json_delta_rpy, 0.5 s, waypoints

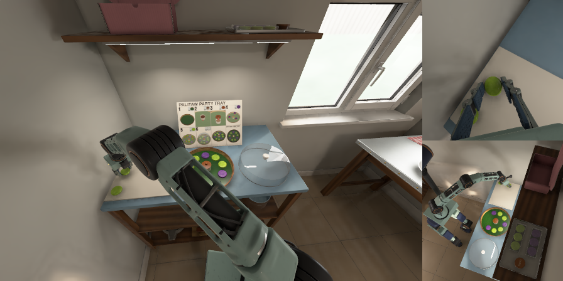R 414 662 52, 21 37 -90, 86 -51 -1, 47. Camera 4 145 673, 74 8 -66, 11 -99 0

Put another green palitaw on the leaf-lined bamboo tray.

{"arm": {"position": {"x": 0.4, "y": -85.7, "z": 47.0}, "rotation": {"roll": -0.3, "pitch": 0.2, "yaw": -10.9}}}
